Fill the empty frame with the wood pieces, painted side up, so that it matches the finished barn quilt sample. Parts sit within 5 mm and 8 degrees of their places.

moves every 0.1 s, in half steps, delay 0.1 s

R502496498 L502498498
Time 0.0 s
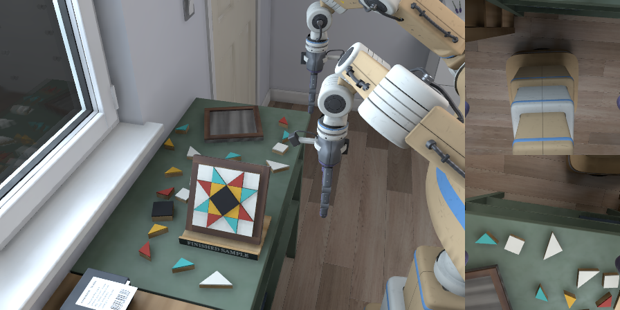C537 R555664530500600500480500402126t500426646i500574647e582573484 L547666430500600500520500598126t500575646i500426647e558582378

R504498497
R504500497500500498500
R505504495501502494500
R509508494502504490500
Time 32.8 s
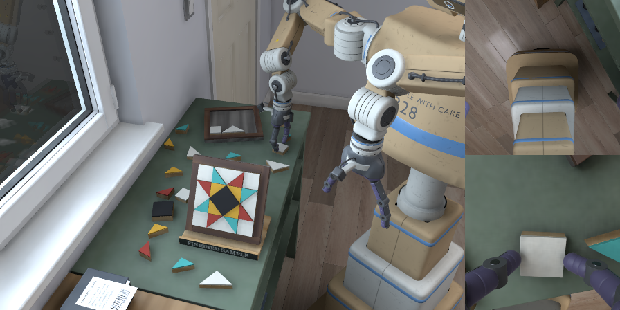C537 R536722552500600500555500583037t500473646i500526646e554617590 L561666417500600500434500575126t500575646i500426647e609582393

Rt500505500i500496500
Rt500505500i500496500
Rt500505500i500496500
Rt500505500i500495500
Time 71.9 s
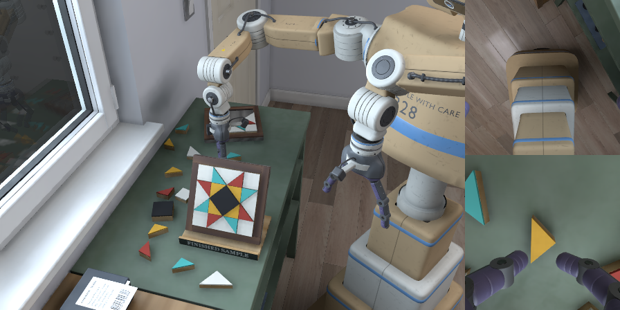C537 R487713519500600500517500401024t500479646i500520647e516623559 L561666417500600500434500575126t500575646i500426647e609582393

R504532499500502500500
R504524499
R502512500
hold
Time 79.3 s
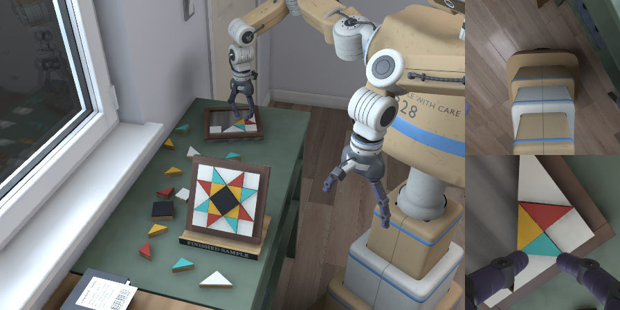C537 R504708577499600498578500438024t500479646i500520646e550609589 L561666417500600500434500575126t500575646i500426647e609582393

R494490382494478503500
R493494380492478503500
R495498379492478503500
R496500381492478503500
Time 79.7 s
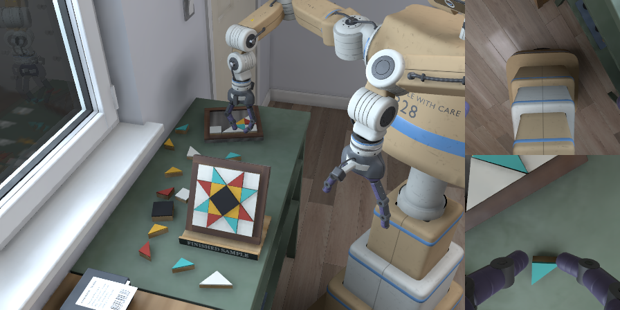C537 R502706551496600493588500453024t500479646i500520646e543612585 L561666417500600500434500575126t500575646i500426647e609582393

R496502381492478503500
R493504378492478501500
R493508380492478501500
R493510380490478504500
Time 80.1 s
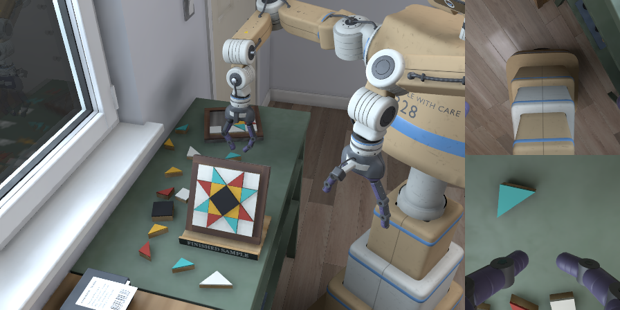C537 R501707525496599488595500468024t500479646i500520646e529616575 L561666417500600500434500575126t500575646i500426647e609582393

R494512386492478503500
R497516391492478501500
R498516409494482501500
R498512436494488503500
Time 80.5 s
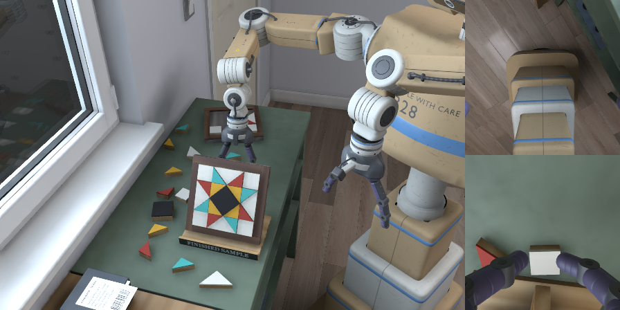C537 R499710499498598482599499484024t500479646i500520646e516623560 L561666417500600500434500575126t500575646i500426647e609582393

R500508464496494503500
R502502488
hold
hold
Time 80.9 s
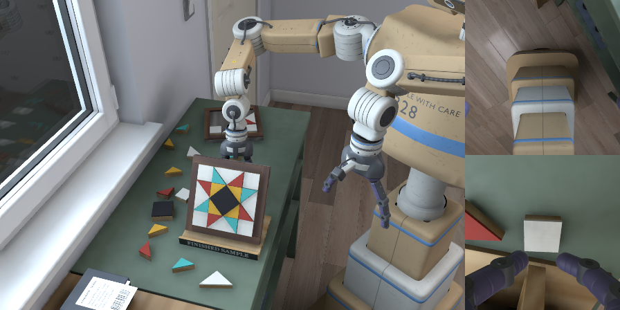C537 R498713490498598480600500490024t500479646i500520646e513626553 L561666417500600500434500575126t500575646i500426647e609582393

hold
hold
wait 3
R502510502t500494500i500506500
R502524502
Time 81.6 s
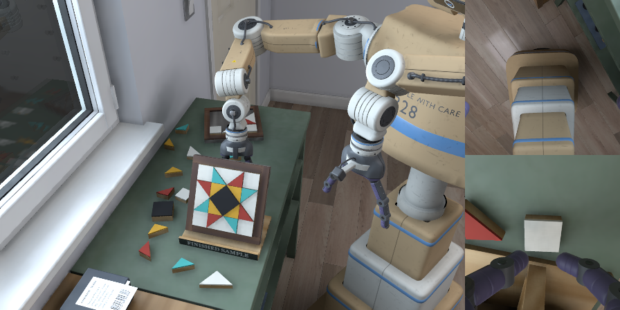C537 R498713490498598479599500490024t500479646i500520646e513626553 L561666417500600500434500575126t500575646i500426647e609582393

R502532500
R502532500
R504524499
R504512499
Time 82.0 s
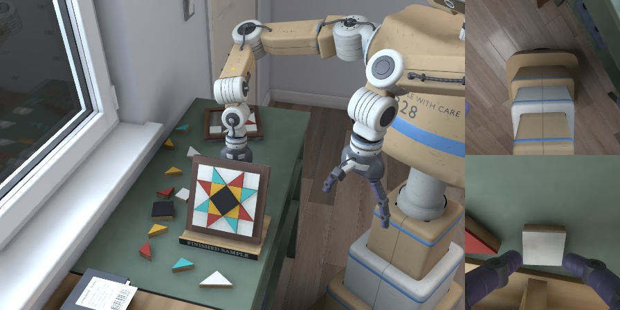C537 R498720490498598479599500490035t500474646i500526647e513628552 L561666417500600500434500575126t500575646i500426647e609582393

hold
R502498502
hold
hold
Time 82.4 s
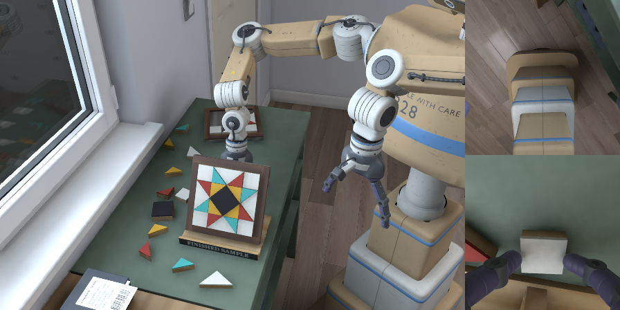C537 R498722490498598479599500490036t500474646i500526647e513629551 L561666417500600500434500575126t500575646i500426647e609582393

Rt500505500i500495500
hold
Rt500505500
Rt500505500i500495500
Rt500505500i500495500
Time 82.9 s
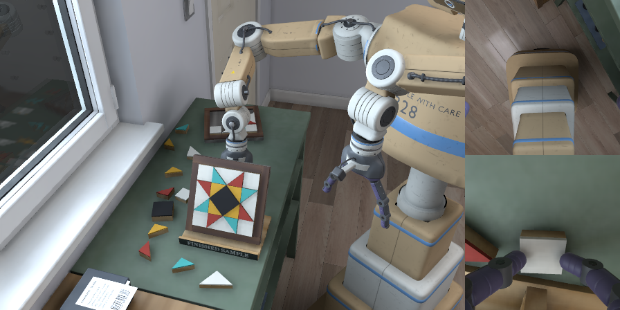C537 R498722490498598479599500490028t500478646i500523647e513629552 L561666417500600500434500575126t500575646i500426647e609582393

Rt500505500i500495500
Rt500501500i500499500
Rt500505498i500492497
Rt500510496i500484494
Rt500513495i500479492
hold
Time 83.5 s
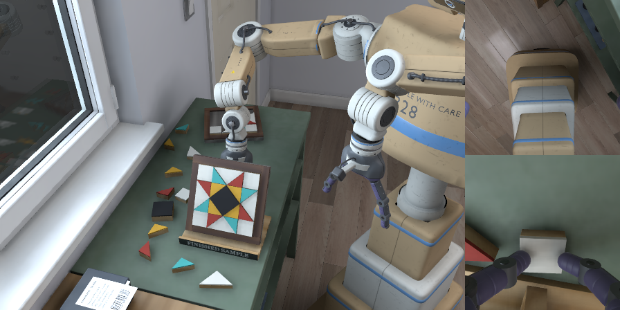C537 R498722490498598479599500490023t500481646i500521647e513629552 L561666417500600500434500575126t500575646i500426647e609582393

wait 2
R504496499
R504492499
R502474502500502500500t500511495i500482493
R503456508500508500500t500507497i500488496
R510442537500522500500t500506498i500490497
R513438571500536500500t500507498i500489497
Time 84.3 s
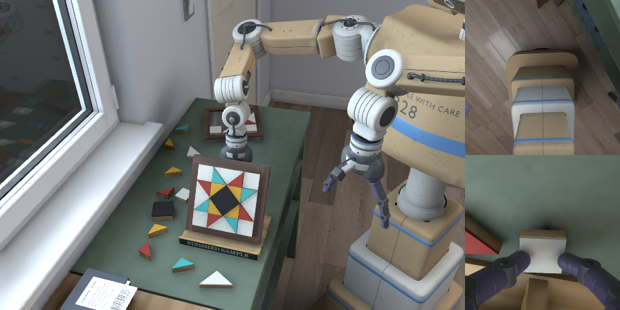C537 R498715492497598479599500485024t500481646i500521647e515625557 L561666417500600500434500575126t500575646i500426647e609582393

R515454597500540500500t500508497i500487495
R516472613500540498500t500510497i500485495
R517482619500540498500t500511496i500483494
R517486619500538500500t500507498i500489497e581468574
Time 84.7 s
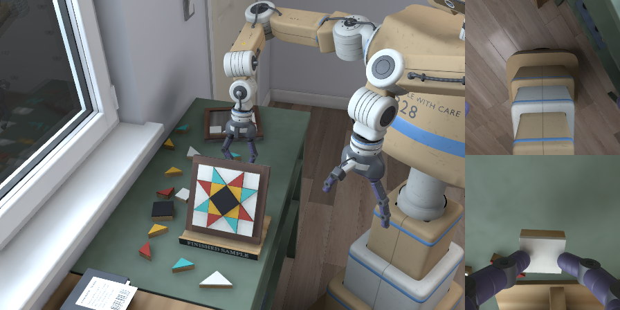C537 R500707511491598481592500460024t500481646i500521647e524619571 L561666417500600500434500575126t500575646i500426647e609582393

R517488619500538500500t500506498i500490497e585474562
R517492619500538500500e585474551
R517494619502538500500e579472540
R517494621502538500500e578478532
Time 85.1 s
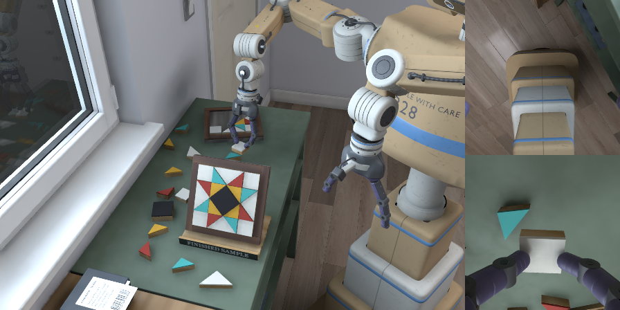C537 R503705537486598484576500435023t500481646i500521647e543611585 L561666417500600500434500575126t500575646i500426647e609582393

R517496619500538500500
R517498621500538500500
R517500621500538500500
R516500617502538500500
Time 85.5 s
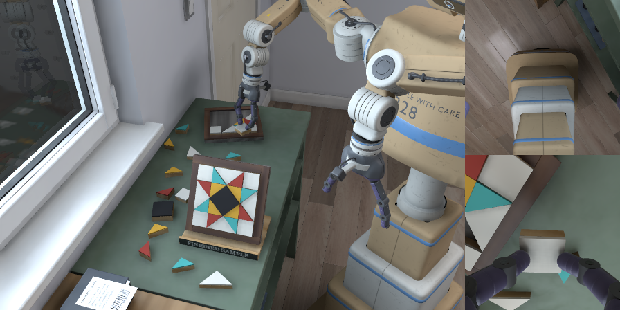C537 R506705564483598488554500416023t500481646i500521647e560607591 L561666417500600500434500575126t500575646i500426647e609582393

R517502619502540500500
R517506619502540500500t500507497i500489496e527508506
R516508613500540502500
R514510601500536502500
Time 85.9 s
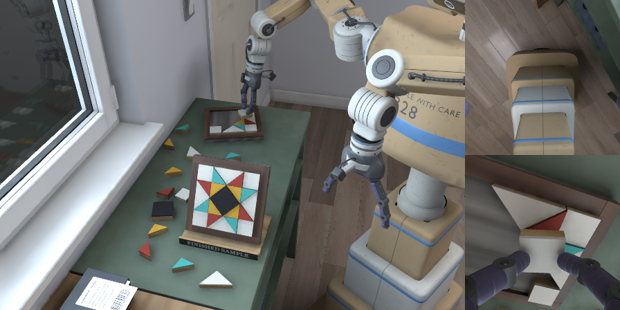C537 R509707590481598494527500404024t500481646i500521647e568606593 L561666417500600500434500575126t500575646i500426647e609582393

R512510579502528500500t500509497i500487496
R508510549502520500500t500510497i500485495
R504504524t500509497i500487495
R503498506502504502500t500506498i500490497
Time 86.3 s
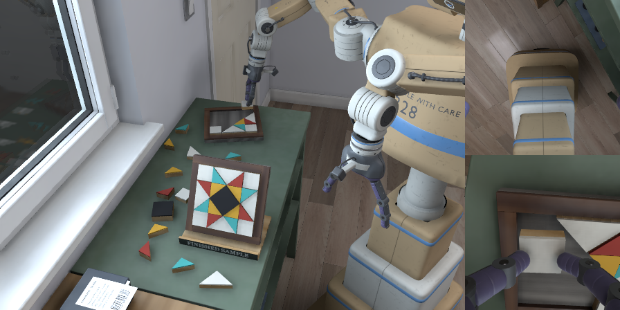C537 R511710608480598498506499400024t500481646i500521647e569609593 L561666417500600500434500575126t500575646i500426647e609582393

R504496499
hold
R502498500
R502502498
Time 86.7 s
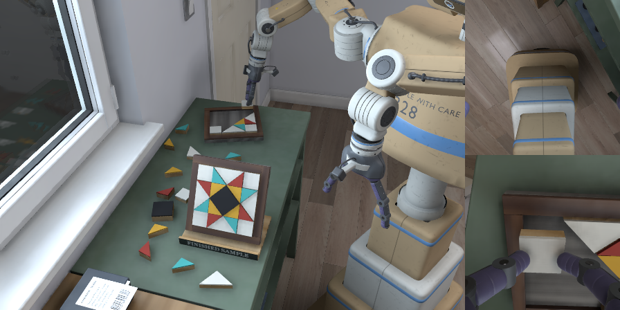C537 R511710608479598499504500400024t500481646i500521647e569609594 L561666417500600500434500575126t500575646i500426647e609582393

R501508496
R502514498
R502520500
R504520499
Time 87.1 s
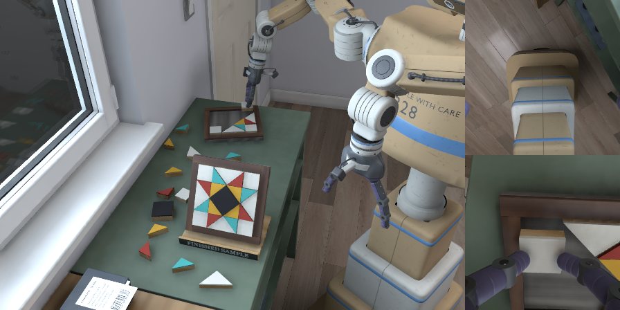C537 R511712608479598499504500400024t500481646i500521647e568610594 L561666417500600500434500575126t500575646i500426647e609582393

R504516499
R506510501
R509502503
R509498503
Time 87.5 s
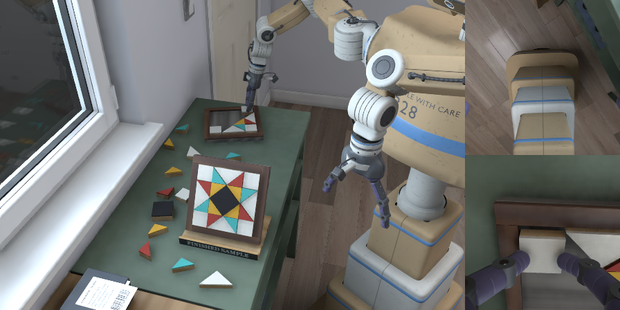C537 R511717608479598499504500400024t500481646i500521647e567613594 L561666417500600500434500575126t500575646i500426647e609582393

R509498503
R506500501
hold
hold
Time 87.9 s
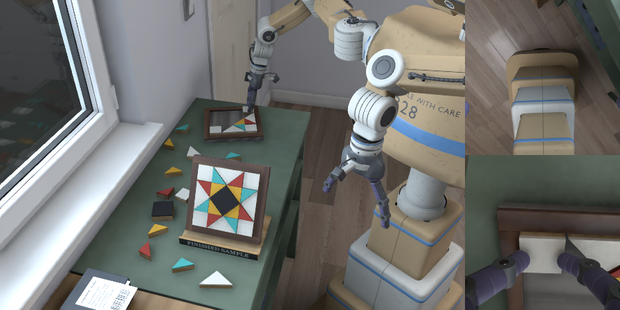C537 R512717609479598499504500400024t500481646i500521647e568613594 L561666417500600500434500575126t500575646i500426647e609582393

hold
Rt500505498i500492497
Rt500500499i500497498
Rt500495500i500503500
Rt500493500i500505500
Ri500506500
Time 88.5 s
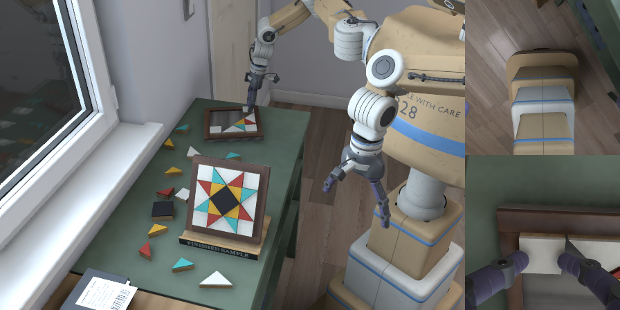C537 R512717609479598499504500400026t500478646i500521646e568613594 L561666417500600500434500575126t500575646i500426647e609582393

Ri500504500
R502498498
hold
hold
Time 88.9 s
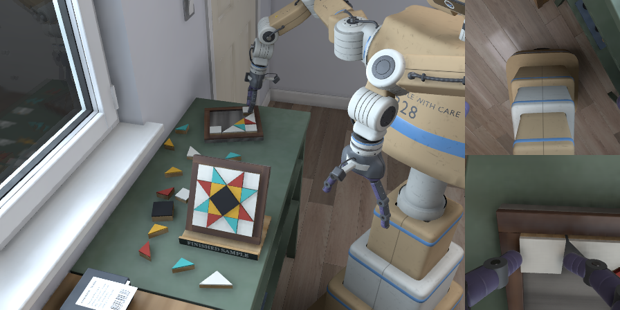C537 R512717609479598499504500400036t500474646i500526646e568613594 L561666417500600500434500575126t500575646i500426647e609582393

R502496500
R502484498
R501462496500500498500
R496450472499496496500
R486452433499492492500
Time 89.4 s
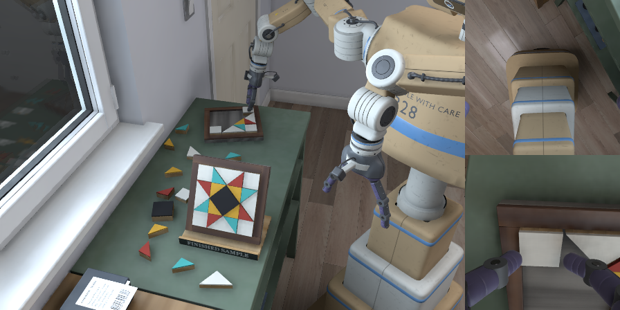C537 R512714608480598499504500400036t500474646i500526646e568611594 L561666417500600500434500575126t500575646i500426647e609582393

R474460401500490490500e467486493
R470476385500488490500
R469488379500488490500
R469496379500488488500
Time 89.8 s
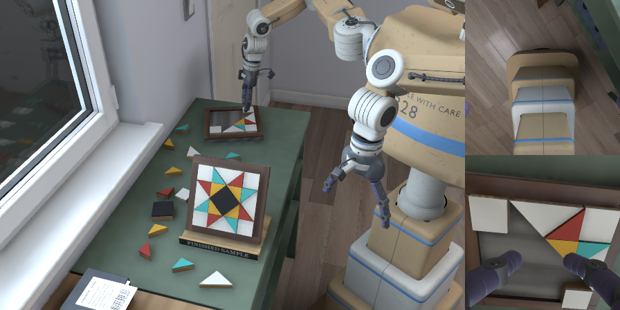C537 R507706590486599499511500401036t500474646i500526646e563607592 L561666417500600500434500575126t500575646i500426647e609582393

R471502379500488488500
R471506379500488490500
R472510383502488490500
R473516391503490491500
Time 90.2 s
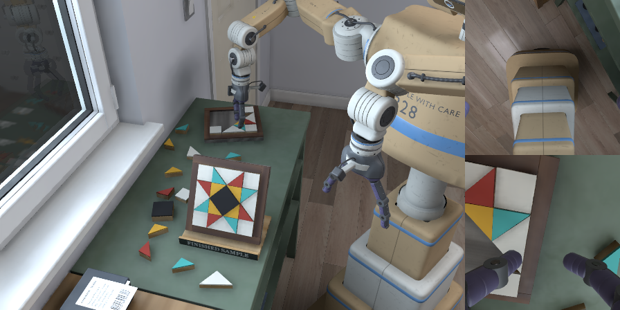C537 R500707564494600499520500402036t500474646i500526646e546610587 L561666417500600500434500575126t500575646i500426647e609582393

R478518410501492494500
R486516433499494496500
R494508460500496498500
R500502486
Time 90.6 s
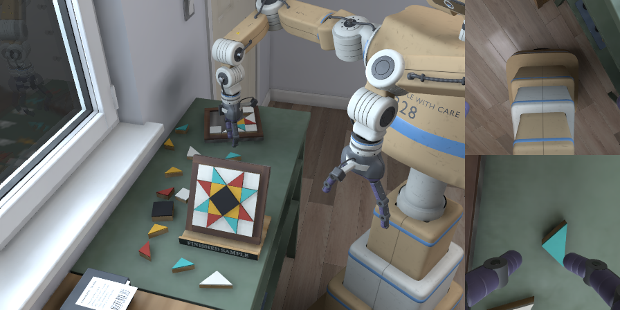C537 R495711544500600500526500403036t500474646i500526646e530616577 L561666417500600500434500575126t500575646i500426647e609582393

hold
hold
hold
R502510500t500504500i500495500
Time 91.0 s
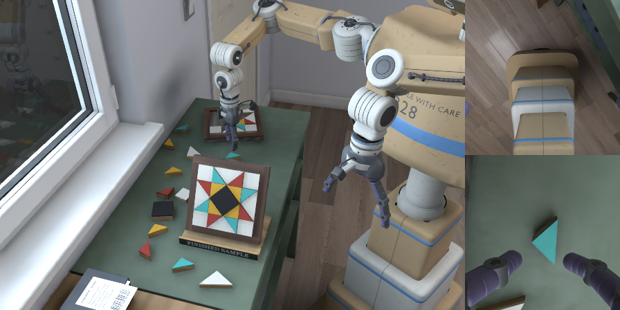C537 R495712542500600500526500404036t500474646i500526646e528617575 L561666417500600500434500575126t500575646i500426647e609582393

R502524500
R502530498500498500500t500504500
R504530499t500501500
R504522499t500506499i500492498
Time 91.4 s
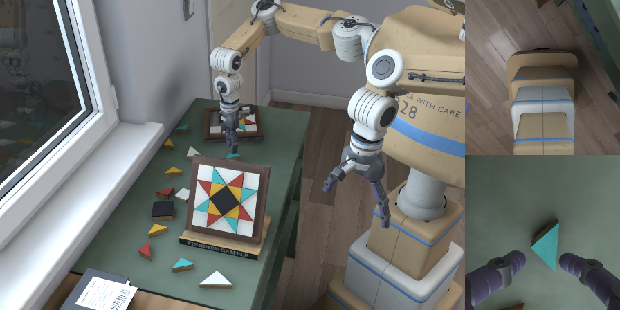C537 R494718542500600500527500404028t500478646i500522646e527619573 L561666417500600500434500575126t500575646i500426647e609582393

R502512500t500502499i500497499
Rt500507498i500490497
Rt500499501i500502501
hold
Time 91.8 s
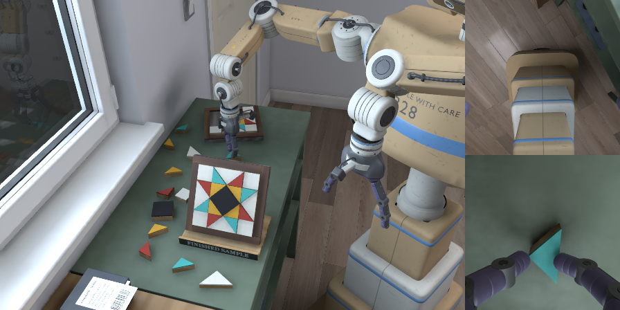C537 R494721542500600500527500404019t500481645i500517645e526619573 L561666417500600500434500575126t500575646i500426647e609582393

Ri500505502
Rt500504501i500497501
Rt500505500
Rt500505500
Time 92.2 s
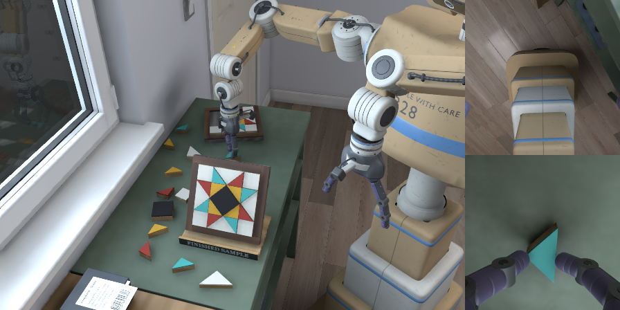C537 R494721542500600500527500404021t500481646i500519646e526619573 L561666417500600500434500575126t500575646i500426647e609582393

Rt500506500i500495500
Rt500505500i500494500
Rt500505500
Rt500504498i500495498
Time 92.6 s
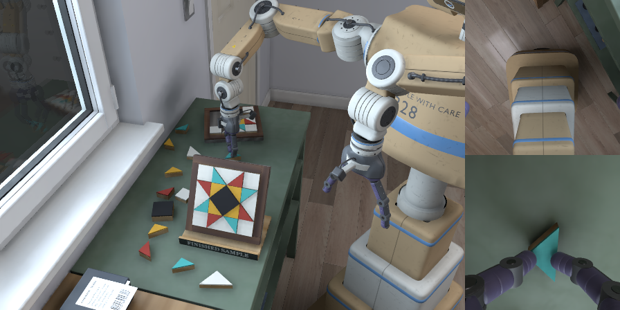C537 R494720542500600500527500404012t500487647i500515647e526619573 L561666417500600500434500575126t500575646i500426647e609582393

Rt500509496i500487494
Rt500513493i500481490
Rt500514493i500479490
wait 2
R504498499
R504496499
R504492499
R502476500
R505458505500498500500
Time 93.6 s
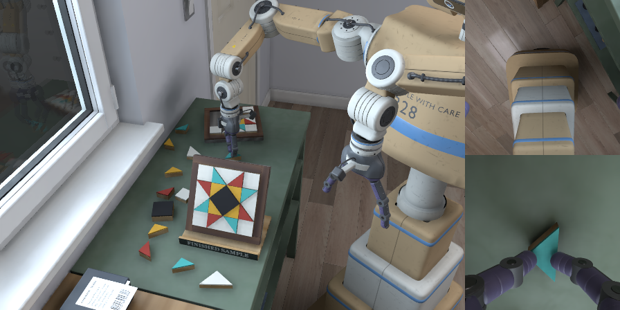C537 R494720542500600500527500404012t500487646i500515647e526619573 L561666417500600500434500575126t500575646i500426647e609582393

R510440527500490500500
R515430554500480500500
R521446582500474500500e555480544
R524466603500470500500
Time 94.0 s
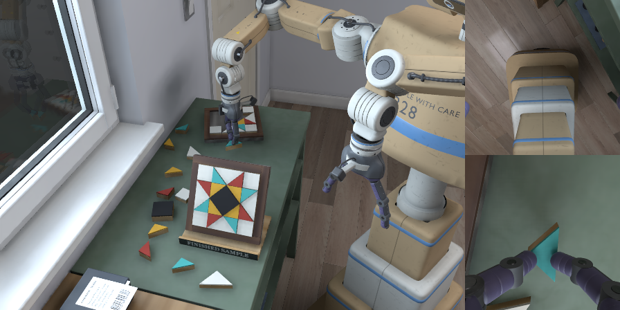C537 R496707550499600500537500407012t500487646i500515647e537613582 L561666417500600500434500575126t500575646i500426647e609582393

R527484609500470498500
R528490615502470498500
R528496611500470500500
R528502613500470502500
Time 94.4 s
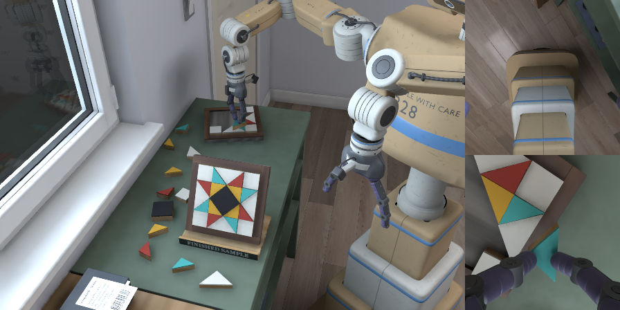C537 R501704571501600500554499416012t500487646i500515647e546610587 L561666417500600500434500575126t500575646i500426647e609582393

R526510603502474502500
R525514595502476500500
R520514574502482500500
R511510547500490502500e498510500
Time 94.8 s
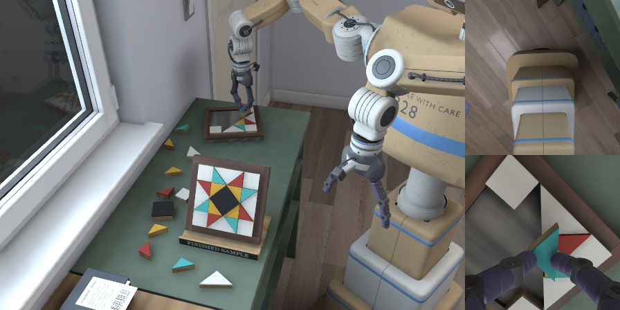C537 R506707594501600500570499429011t500487646i500515647e551606589 L561666417500600500434500575126t500575646i500426647e609582393

R508504523
hold
R504496497502500502500
hold
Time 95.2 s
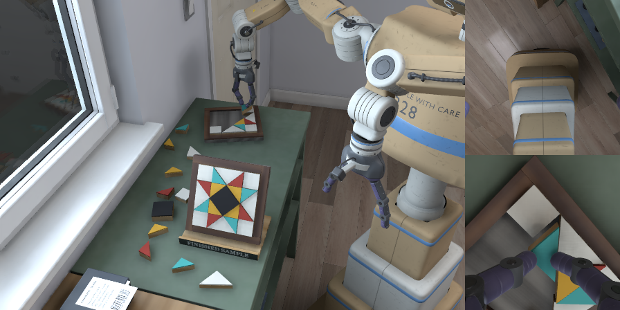C537 R507709601500600499573499432012t500487646i500515647e552607589 L561666417500600500434500575126t500575646i500426647e609582393

hold
R502498500
hold
R502500500
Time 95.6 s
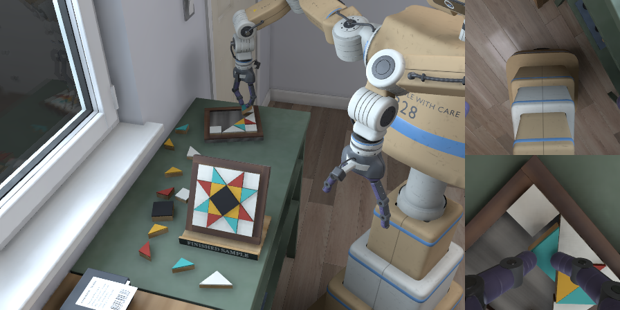C537 R507709601500600500573500432012t500487646i500515647e552607589 L561666417500600500434500575126t500575646i500426647e609582393

R502504498500498500500
R504508497
R504512499
R504514499
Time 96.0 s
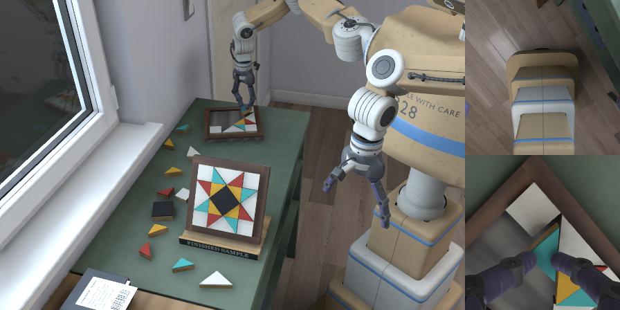C537 R507710600500600500574500433012t500487646i500515647e551608589 L561666417500600500434500575126t500575646i500426647e609582393

R504516499
R508514501
R510510502
R510506502
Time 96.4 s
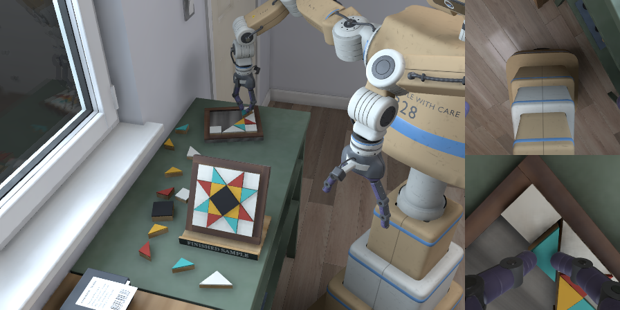C537 R507714601500600500574500433012t500487646i500515647e550610589 L561666417500600500434500575126t500575646i500426647e609582393

R510504502
R508502501
hold
hold
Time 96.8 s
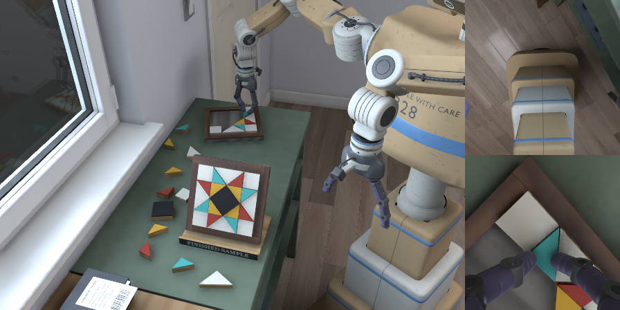C537 R509716601500600500574500433012t500487646i500515647e550610589 L561666417500600500434500575126t500575646i500426647e609582393

hold
Rt500512495i500481492
Rt500505497i500491495
Rt500496499i500501499
Rt500493500i500505500
Rt500492500i500506500
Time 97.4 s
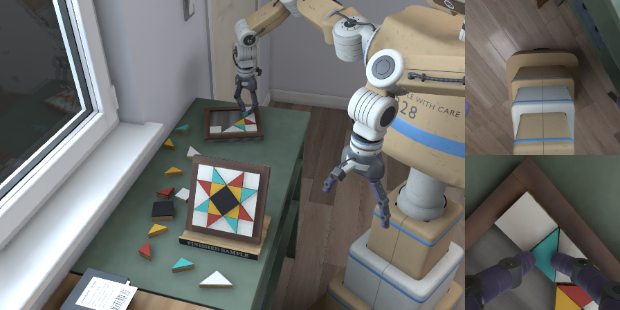C537 R509716601500600500574500433013t500485645i500515646e550610589 L561666417500600500434500575126t500575646i500426647e609582393

Rt500495501
Ri500502500
hold
Rt500501500
hold
R502484498500504500500
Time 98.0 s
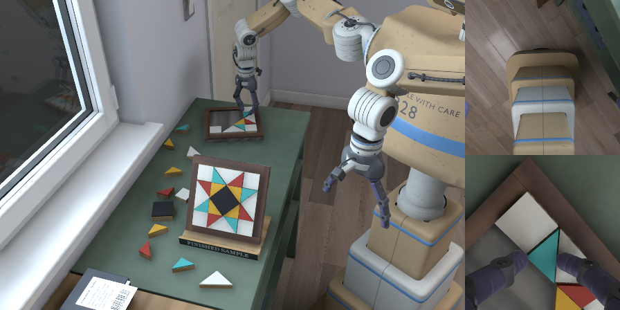C537 R509716601500600500574500433024t500479646i500520646e550610589 L561666417500600500434500575126t500575646i500426647e609582393

R499460494500512500500
R482450476500532500500
R455454446500562500500
R431468420500582500500
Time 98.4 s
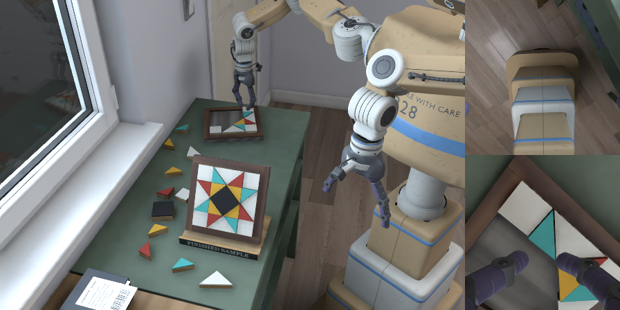C537 R506709598500600500561500421024t500480646i500520646e552608589 L561666417500600500434500575126t500575646i500426647e609582393

R418482406498588500500
R413492400498588500500
R413498400500588498500
R416504402500586500500
